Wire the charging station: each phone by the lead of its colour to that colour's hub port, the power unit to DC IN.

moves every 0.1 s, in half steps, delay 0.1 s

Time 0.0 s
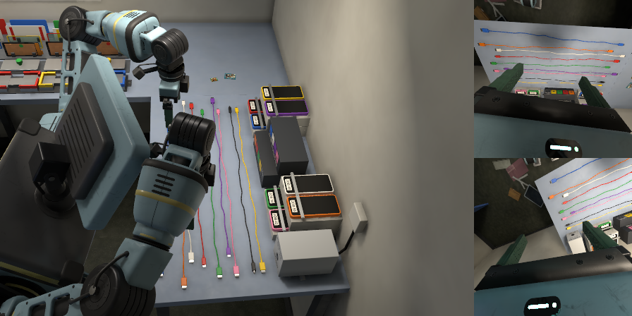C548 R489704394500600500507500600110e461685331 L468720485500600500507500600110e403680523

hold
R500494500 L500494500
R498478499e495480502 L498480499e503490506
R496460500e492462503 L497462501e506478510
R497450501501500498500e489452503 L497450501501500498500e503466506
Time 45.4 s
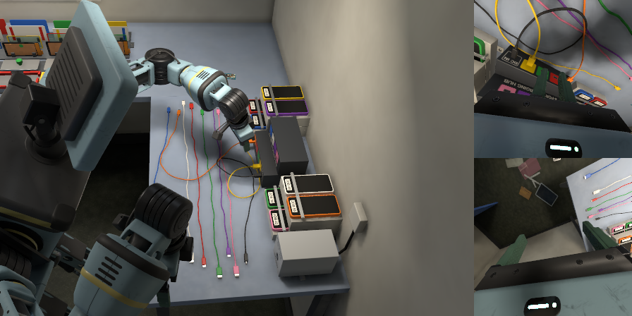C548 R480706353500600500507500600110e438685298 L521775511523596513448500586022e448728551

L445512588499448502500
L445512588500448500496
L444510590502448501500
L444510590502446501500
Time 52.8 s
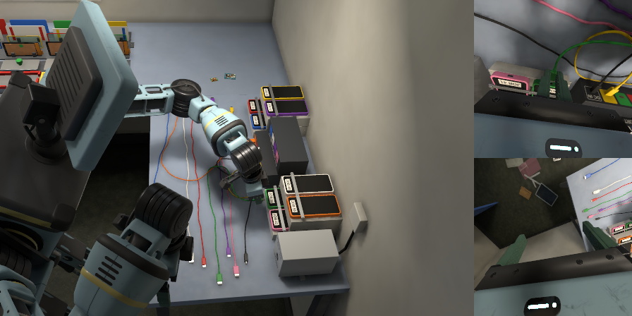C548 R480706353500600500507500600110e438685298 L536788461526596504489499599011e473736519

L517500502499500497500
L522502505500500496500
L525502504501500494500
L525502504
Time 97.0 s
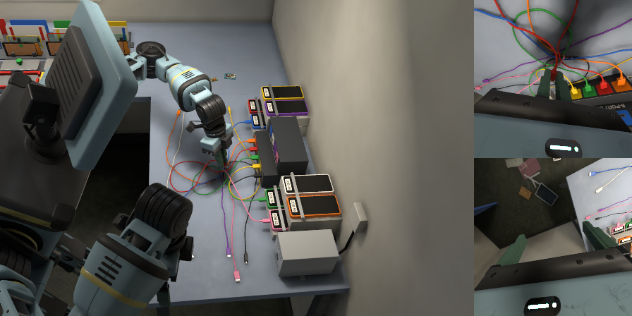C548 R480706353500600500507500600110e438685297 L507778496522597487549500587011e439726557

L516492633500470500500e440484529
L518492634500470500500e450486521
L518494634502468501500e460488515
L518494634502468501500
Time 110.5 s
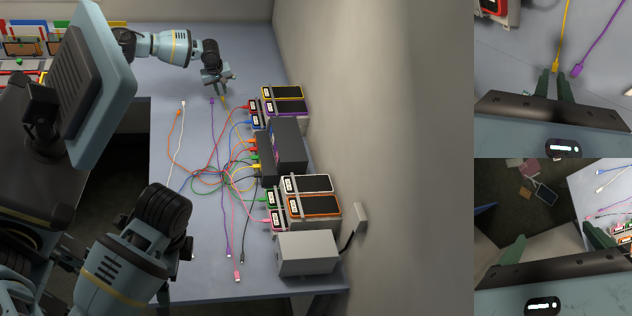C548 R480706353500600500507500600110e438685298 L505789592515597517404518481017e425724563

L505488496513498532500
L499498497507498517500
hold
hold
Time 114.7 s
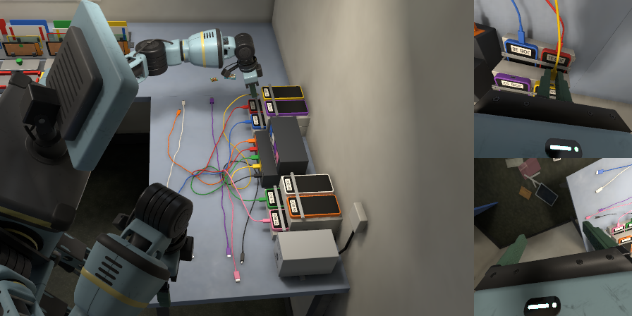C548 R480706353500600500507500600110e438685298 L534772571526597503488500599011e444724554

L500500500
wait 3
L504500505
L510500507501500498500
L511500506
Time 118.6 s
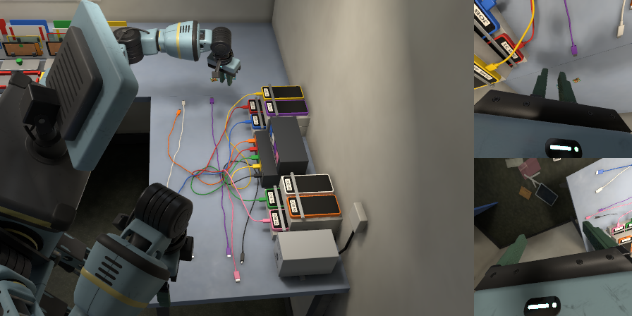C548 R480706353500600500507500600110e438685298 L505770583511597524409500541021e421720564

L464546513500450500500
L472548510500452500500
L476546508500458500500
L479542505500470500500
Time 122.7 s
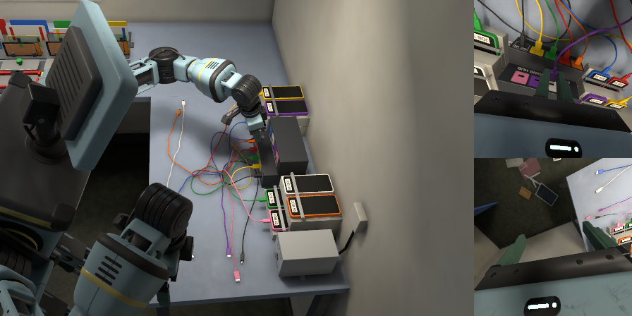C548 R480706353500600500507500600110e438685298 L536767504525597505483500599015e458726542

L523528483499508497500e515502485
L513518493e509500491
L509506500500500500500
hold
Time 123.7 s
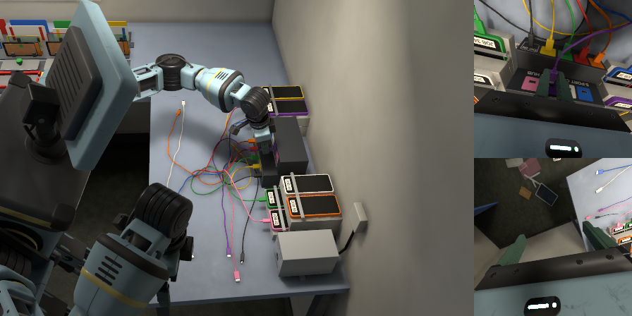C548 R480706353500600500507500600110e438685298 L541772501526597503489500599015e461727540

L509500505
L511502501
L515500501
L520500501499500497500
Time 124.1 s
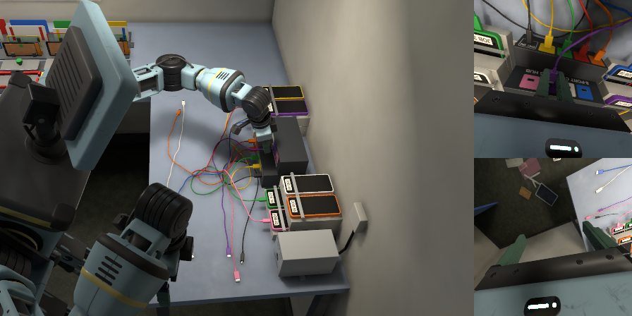C548 R480706353500600500507500600110e438685298 L543772502527596503489500599015e462727538

L521502502500500496500
L525502504501500494500
L521502502
L519502503
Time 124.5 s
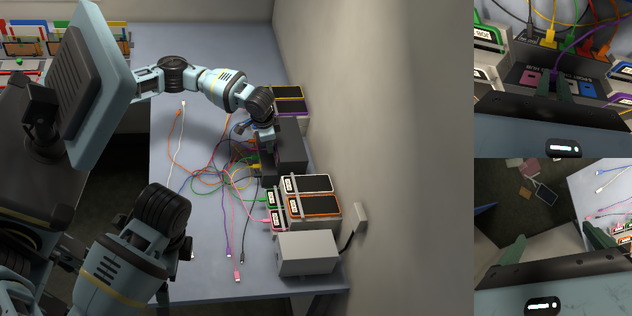C548 R480705353500600500507500600110e438685298 L545772502527596503489500599015e463727537

L508502502499498497500
L499500502499498502500
L497500501
hold
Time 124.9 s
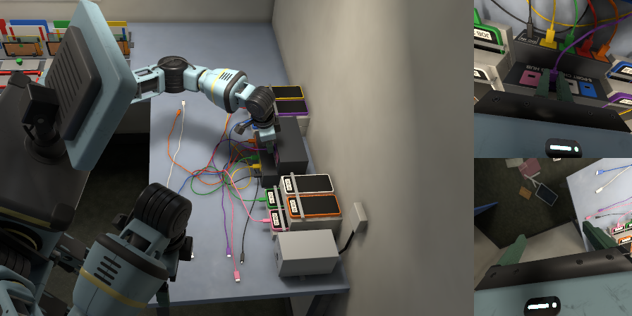C548 R480706353500600500507500600110e438685298 L545772502526597503489500599015e463727537

hold
hold
hold
L498500499500500500510
L498500499500500500507
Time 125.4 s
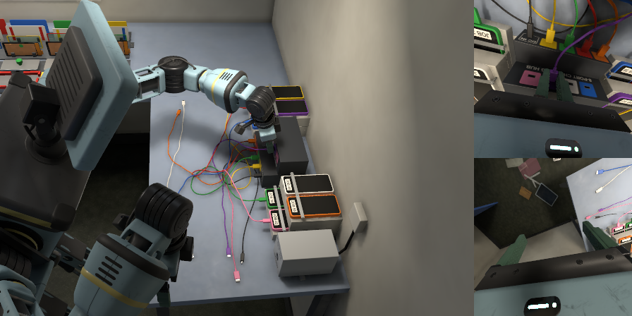C548 R480706353500600500507500600110e438685298 L545772502526596503489500599015e463727537

hold
L500500500
L498492499
L494478499
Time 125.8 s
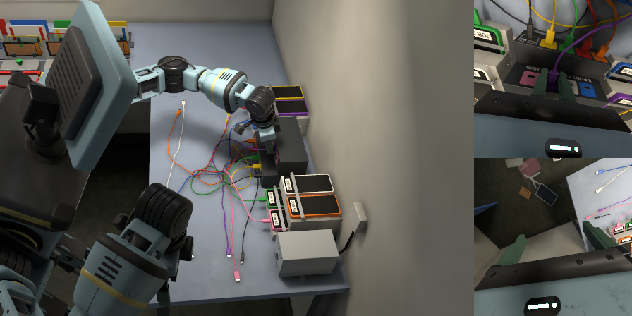C548 R480706353500600500507500600110e438685298 L545772502526597503489500599022e463727537

L478462486500508500500
L459452463500522500500
L441462435500534500500
L432490410499542502500e494494508
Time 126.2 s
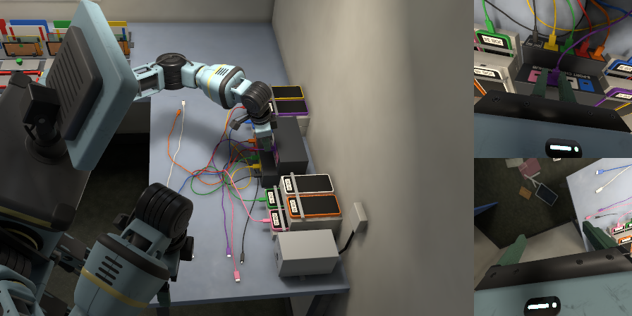C548 R480706353500600500507500600110e438685298 L538764497527596500499500600022e461724540

L429512398499544502500
L429516393500546500500
L429516393500546500500
L429516393499546502500
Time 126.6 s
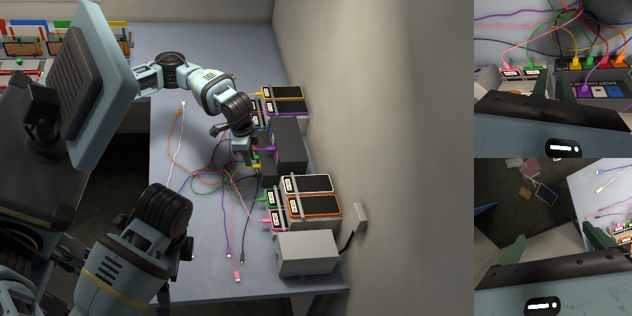C548 R480706353500600500507500600110e438685298 L523765475525596492532499595022e462726539

L430516391499546502500e526508468
L429516393499546502500e529506461
L428516392499546502500e532512451
L427518394499546502500e534512448
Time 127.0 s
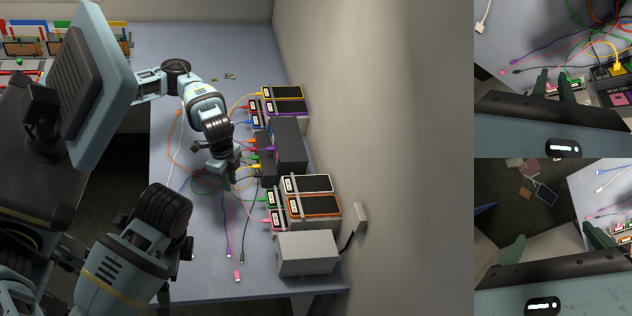C548 R480706353500600500507500600110e438685298 L507769452521597484562500578022e468728530

L430524396500546500500
L431534399500546500500
L438544407500544500500
L449556421500540500500
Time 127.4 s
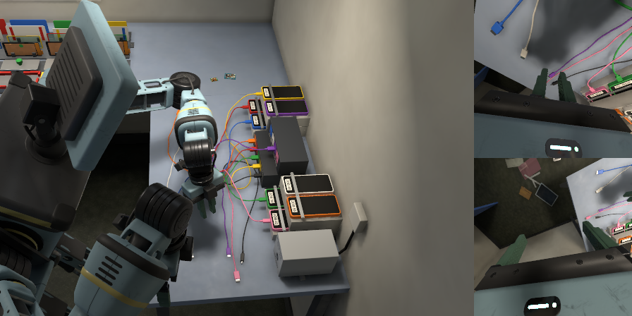C548 R480706353500600500507500600110e438685298 L492775430514597478585500553022e475733516

L457554439499530502500
L468542458499518502500
L481528476500508500500
L493516487
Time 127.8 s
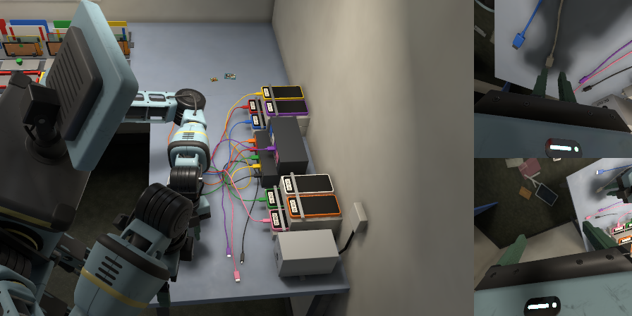C548 R480706353500600500507500600110e438685298 L483785418509597476594500535022e477739508

L500508496
L501502498
hold
hold
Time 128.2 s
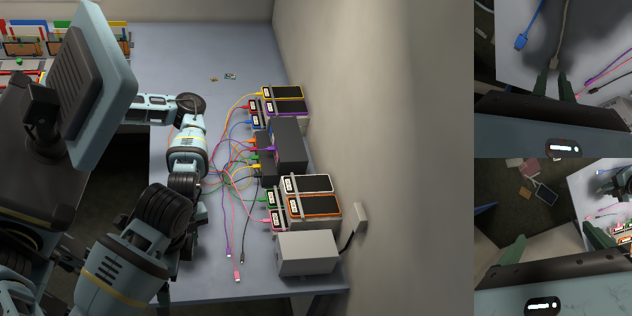C548 R480706353500600500507500600110e438685298 L483787417509597476594500535022e477739508

L500524500498502499500
L500546500
L499550502e492520503
L500538500
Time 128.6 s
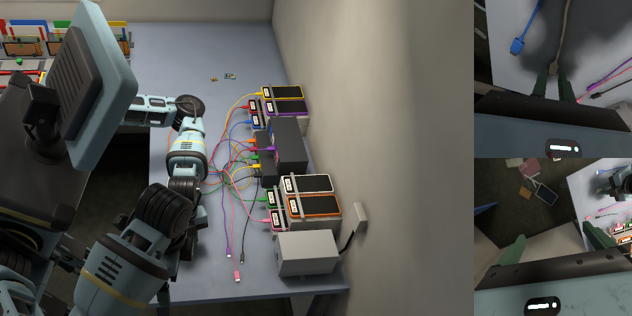C548 R480706353500600500507500600110e438685298 L483793417509597475594500534022e476742508

L500522500
L500512500500500500478
hold
L500502500
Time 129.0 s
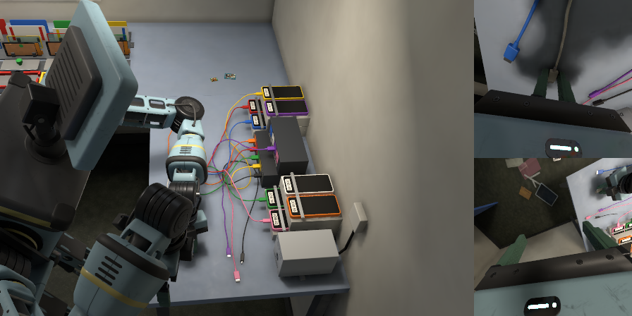C548 R480706353500600500507500600110e438685298 L483797417509596475594500534015e475744508

hold
L500500500
L501484503
L503462508500496500500
L510430516500484500500
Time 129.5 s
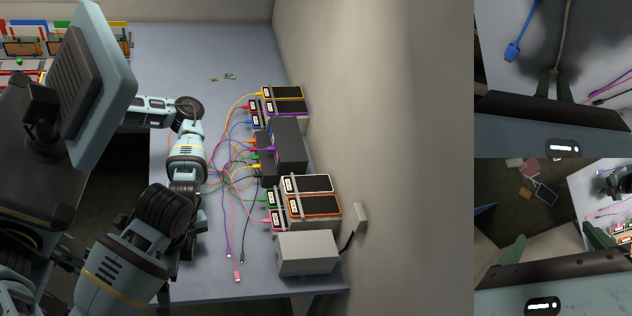C548 R480706353500600500507500600110e438685298 L483794417509596475594500535015e475742509

L516406526500472500500
L527400548500464500500
L541414573502460501500e490446554
L552444595501458503500e476458571
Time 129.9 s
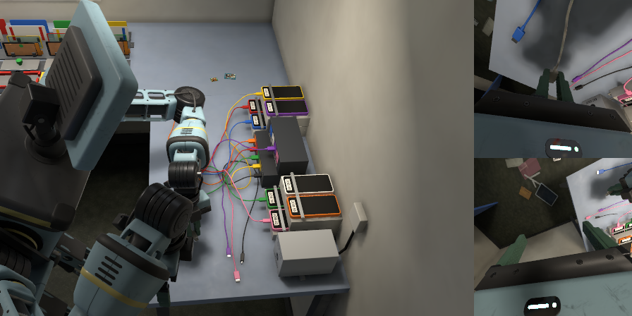C548 R480706353500600500507500600110e438685297 L488776426515596478584500554015e475732516

L561470608499458502500
L564484615500458500500
L563488617501458498500
L561490616501458498500
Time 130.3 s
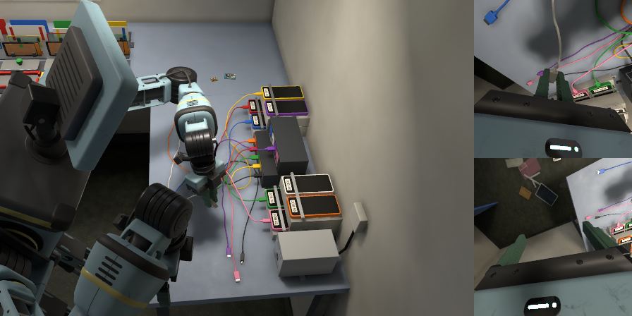C548 R480706353500600500507500600110e438685298 L501769449520597483563501578015e466729533

L561490616500458500500e455484556
L562490614502458501500
L564490615502458501500
L563492617500458500500
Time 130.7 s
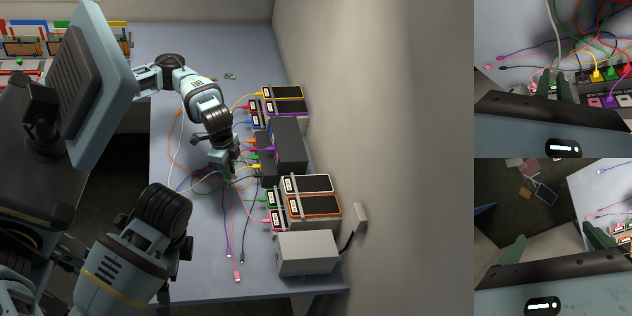C548 R480706353500600500507500600110e438685297 L515767474524597491536500593015e458726543

L561490616501458498500
L562492614501460498500
L562498607501462498500e494488508
L558512587501466498500
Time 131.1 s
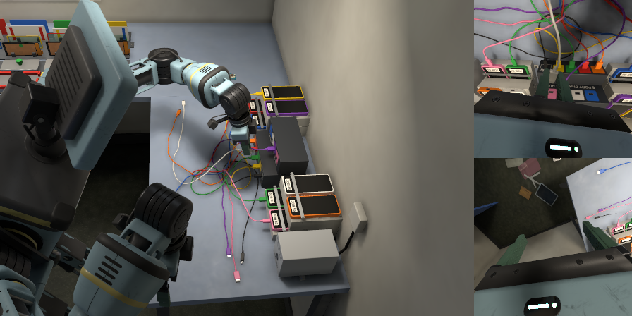C548 R480706353500600500507500600110e438685297 L529765498526597498506501600015e454725546

L551526563503474499500
L537532537502484501500
L524530519
L514520507
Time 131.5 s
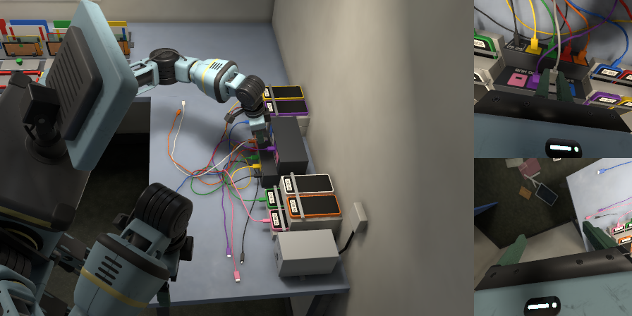C548 R480706353500600500507500600110e438685298 L538770510525597503489500599015e456726544

L508510502
hold
hold
hold
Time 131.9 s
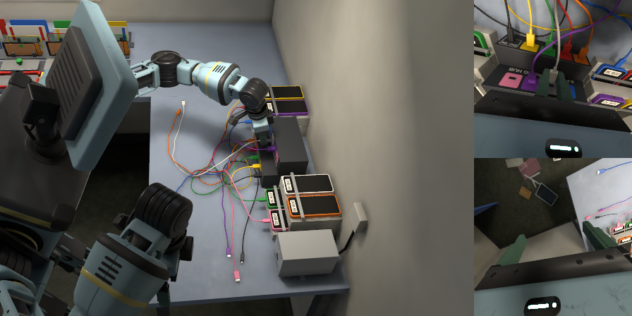C548 R480706353500600500507500600110e438685298 L540772511525597503489500599015e457727544

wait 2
L503500504499498497500
L506498505
L509500505
L511500501501500498500
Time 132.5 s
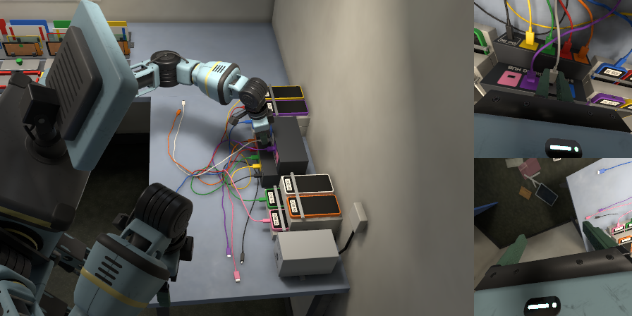C548 R480706353500600500507500600110e438685298 L541772512526596503488501599015e457727544

L515500501
L519500503
L523500503502500496500
L525502504501500494500
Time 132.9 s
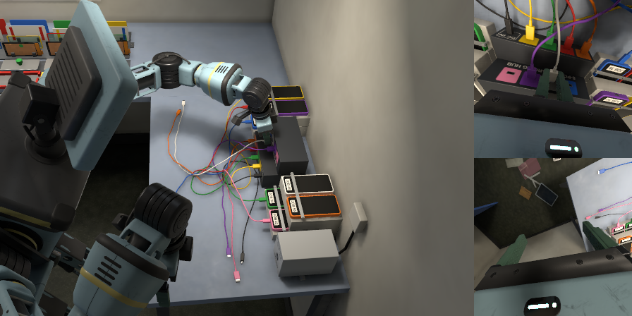C548 R480706353500600500507500600110e438685298 L544772512527596503488500599015e459727542

L522502505
hold
L508500502501498498500
L499500502500498500500
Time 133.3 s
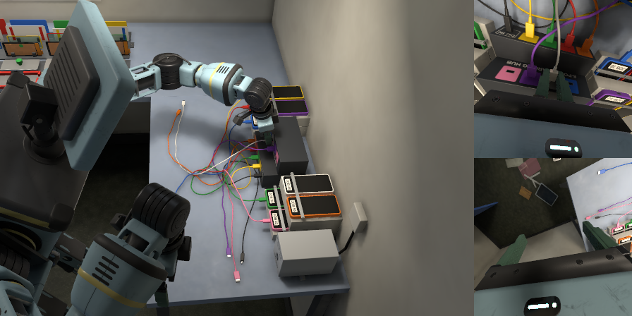C548 R480705353500600500507500600110e438685298 L544772512526596503489500599015e459727541

L497500501
L497500501500500500500
hold
hold
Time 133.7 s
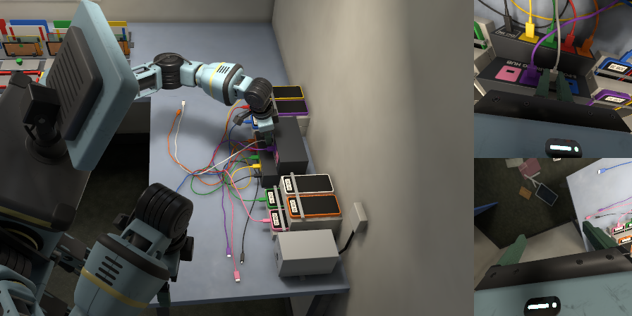C548 R480706353500600500507500600110e438685298 L544772512527596503489500599015e459727542

L498500499499500502510
L497500501499500502507
hold
hold
L501498498
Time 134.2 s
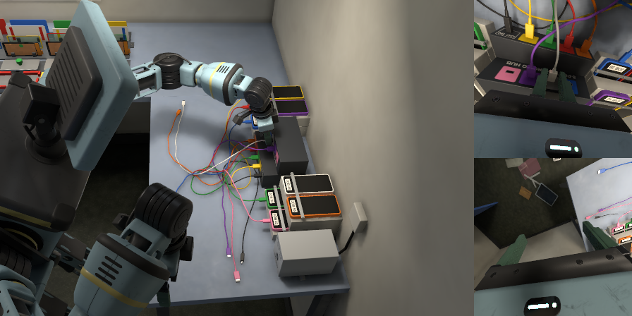C548 R480706353500600500507500600110e438685298 L544772512526597503489500599022e459727542

L496484498501498498500
L487470502501496498500
L463456519500484500500
L437456539500468500500
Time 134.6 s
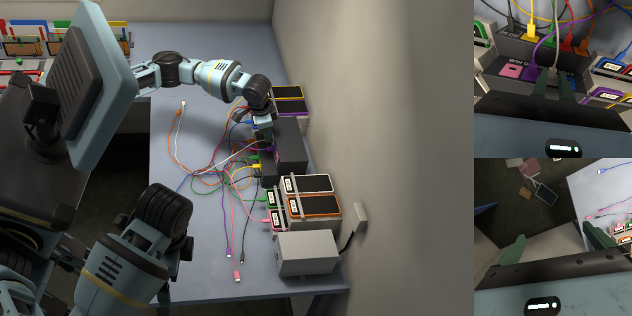C548 R480706353500600500507500600110e438685298 L540766514526596504483500599022e456725544

L418476561500458500500e436484554
L412502578500452500500e419486559
L408514585499450502500
L408518585499450502500
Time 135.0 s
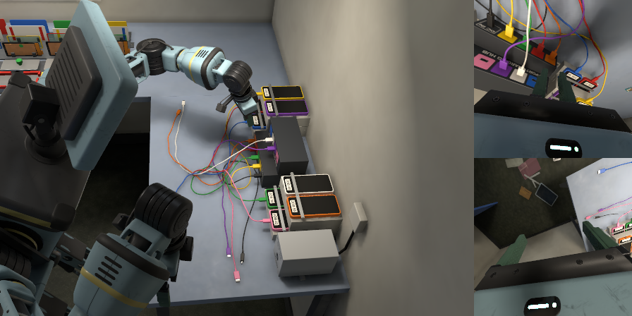C548 R480706353500600500507500600110e438686298 L522765529524596513451500587022e440722556

L408516585499450502500
L408516585499448502496
L408514585500448500500
L408514585500450500500
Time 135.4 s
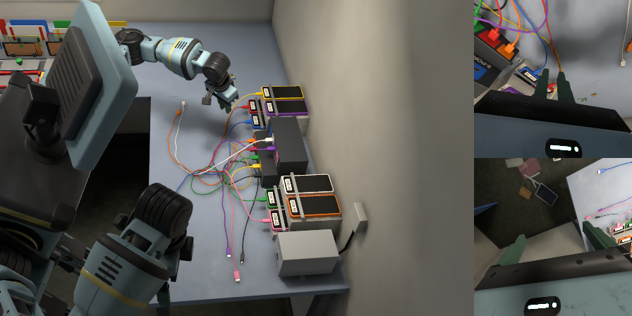C548 R480706353500600500507500600110e438685298 L502768548517596520422501562018e421720564

L408516585499450502500
L409518583499450502500
L410528582501450503500
L414538579502450501500
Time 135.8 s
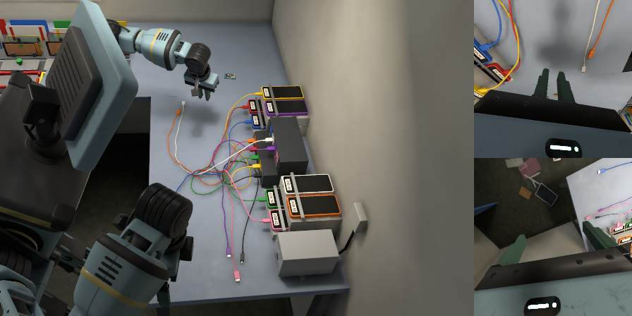C548 R480706353500600500507500600110e438685298 L483773566508597525404500529018e402715567

L425550571500454500500
L435556559500460500500e458494498
L454548541500472500500
L468534526500484500500
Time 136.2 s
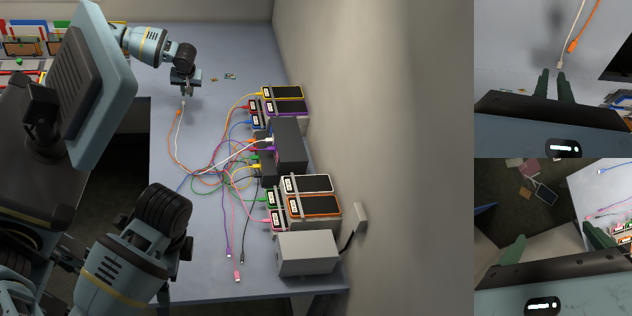C548 R480706353500600500507500600110e438685298 L469783579501597526400500500018e393713567

L481522515
L494512508500498500500
hold
hold
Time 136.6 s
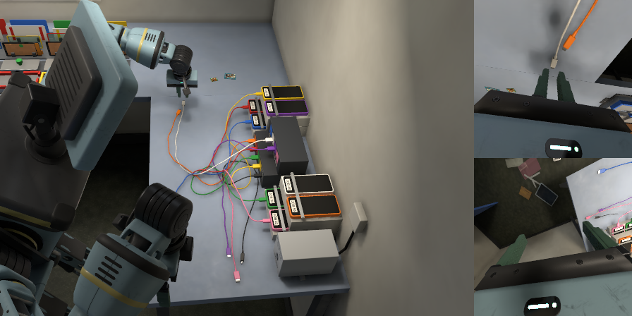C548 R480706353500600500507500600110e438685298 L466787581499597526400500497018e392713567

hold
L500524500
L500548500502502501500
L500550500
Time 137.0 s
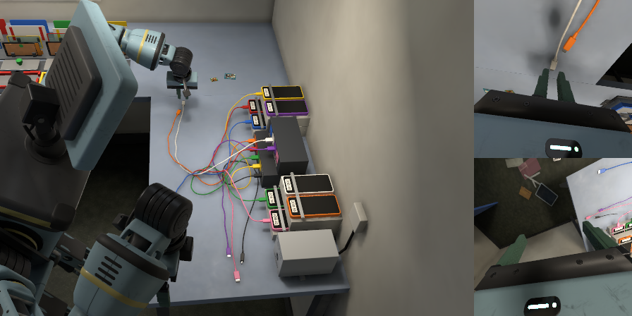C548 R480706353500600500507500600110e438685298 L466792581499597526400500498018e394713567

L500538500
L500524500
L501512498500500500482
hold
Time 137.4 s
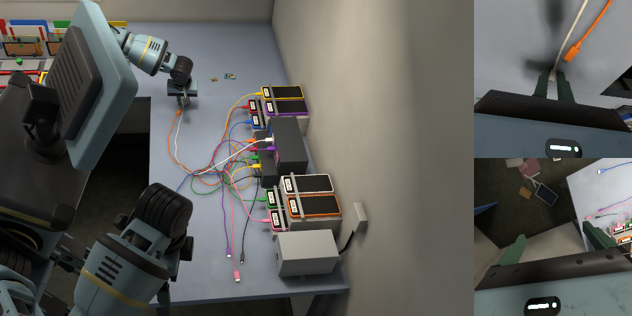C548 R480706353500600500507500600110e438685298 L467797581499596526400500498012e396714567

hold
hold
L498500499
L499484497498502499500
L504460493498504499500
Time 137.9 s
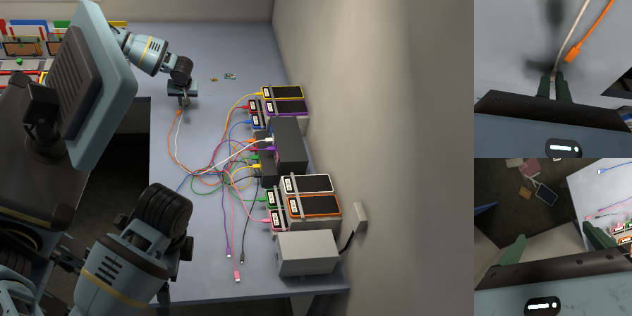C548 R480706353500600500507500600110e438685298 L466796581500597526400500498011e395714567

L511426483500514500500
L519400472500526500500
L533400450500532500500e496502500
L549416424499536502500
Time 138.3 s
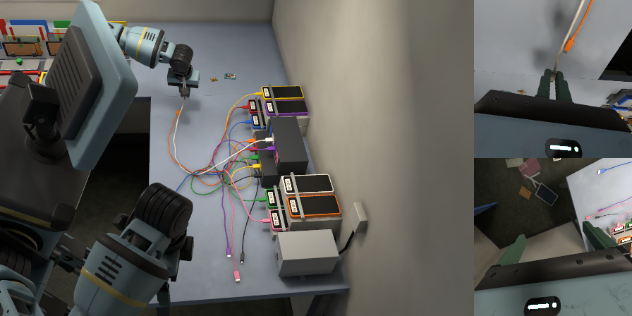C548 R480706353500600500507500600110e438685298 L471778574505597526401501515011e392712566

L562448404499536502500
L570476392499536502500
L574490385500538500500
L574492385500538500500
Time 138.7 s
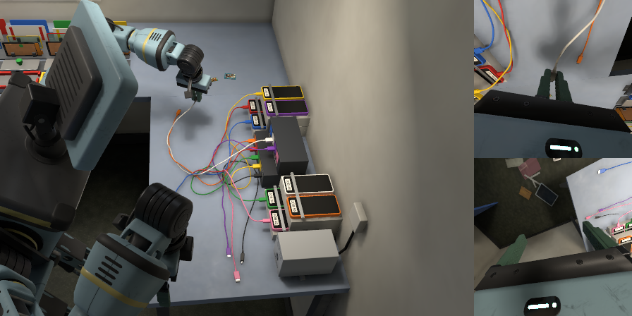C548 R480706353500600500507500600110e438685298 L485770552511597524409500541011e407716567

L572494384500536500500
L572494384500536500500
L574492385498538499500e605518467
L574492385498538499500
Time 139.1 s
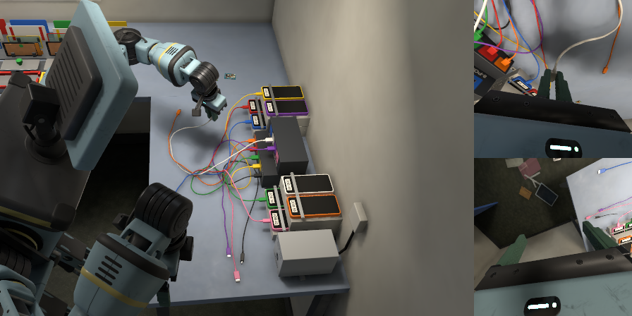C548 R480706353500600500507500600110e438685298 L500768527516597520424500565011e429722562

L574492385500538500500
L571494386500536500500
L571492386498536499500
L571492386498538499500
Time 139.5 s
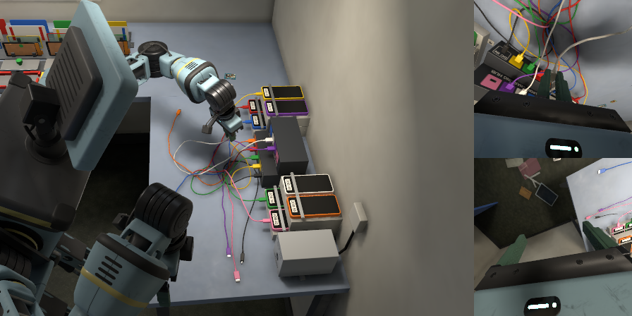C548 R480706353500600500507500600110e438685298 L515766502521597514444500583011e451725549

L572492384500538500500e584500422
L572492384501536498500e578496416
L573492387499536497500e571496411
L572500393498536499500e563496409
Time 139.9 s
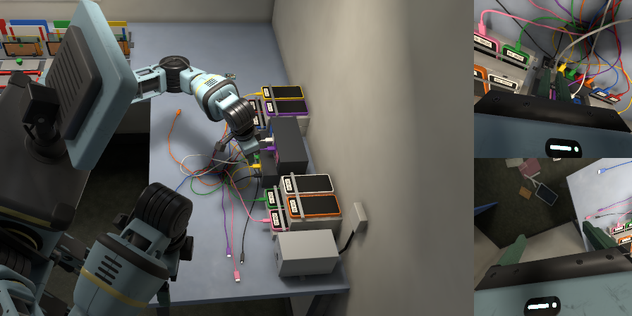C548 R480706353500600500507500600110e438685298 L531765477524597508470500595011e468725531

L568514414500532500500
L560528437499524497500
L544534462499514497500
L530530482498506499500
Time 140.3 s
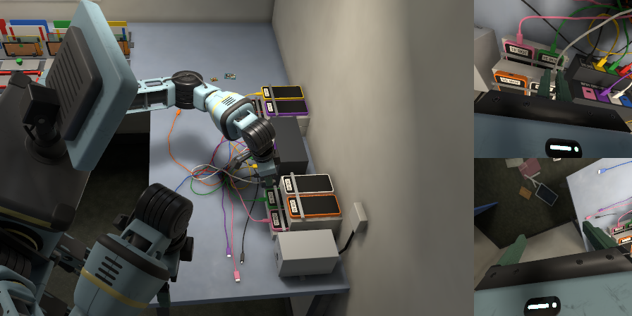C548 R480706353500600500507500600110e438685298 L542768462525597504487500599011e475726518

L518520496500502500500
L509510500
L504504502
hold
